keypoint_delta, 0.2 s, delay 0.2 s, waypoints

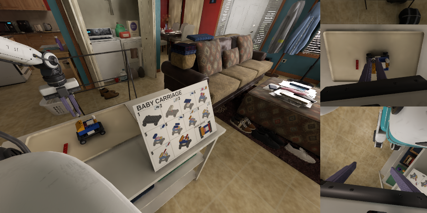R 250 244 -51, 0 100 0, -82 0 57, 128. L -428 386 443, -1 100 1, 75 0 67, 14. Base. Head 35 38. Camera 529, 0 62 79, 100 0 0

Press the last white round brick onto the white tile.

R500500500500500500500500500 L584505479491500491512501509 B499500500 E498501
